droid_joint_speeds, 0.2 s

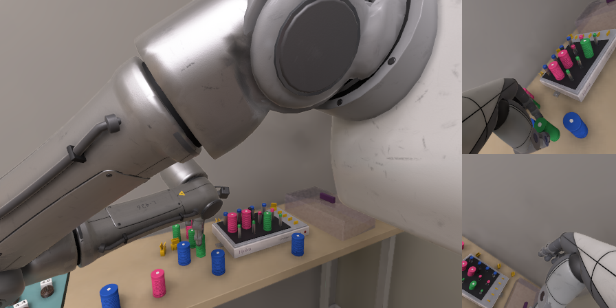R joints 90 72 -46 122 -95 99 -111, 485 -179 530, 0 0 -100, 100 0 0, 104, tips 9 -10 133, 25 112 135, 7 113 135, -11 113 131. L joints 21 56 -56 132 17 -65 54, 491 193 109, 1 0 -100, -92 39 -1, 10, tips 15 -31 134, 17 -68 135, 7 -47 76, -11 -43 68. Torso joints 826. Base. Camera -109 379 466, 88 -42 -21, -43 -90 -2

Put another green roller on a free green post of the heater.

[0.00, 0.00, 0.00, 0.00, 0.00, 0.00, 0.00, 0.00, 0.000, 0.000, 0.000, 0.000, 0.000, 0.000, 0.000, 0.000, 0.000, 0.000, 0.000, 0.000, 0.54, -0.12, -0.08, 0.09, 0.51, -0.15, -0.30, 1.00, 0.000, 0.000, 0.000, -0.001, 0.005, -0.004, 0.000, 0.000, -0.005, 0.000, 0.000, -0.007, 0.000, 0.000, 0.000, 0.00]
